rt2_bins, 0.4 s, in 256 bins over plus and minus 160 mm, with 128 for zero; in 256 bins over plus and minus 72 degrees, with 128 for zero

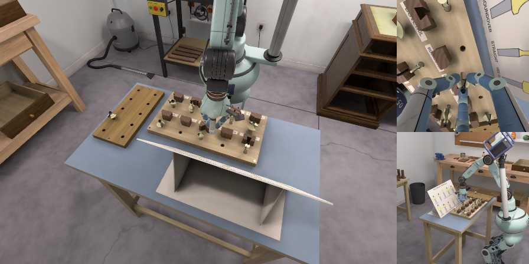R 420 80 76, 0 -1 -100, 64 -77 0, 14, tips 0 -14 146, 13 8 146, -13 8 146. Base. Camera 845 191 612, -57 -23 -79, -36 93 -1

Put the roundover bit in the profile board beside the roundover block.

0 139 161 112 128 128 126 255 128 128 128 128 128 128 128 128 128 128 128 128
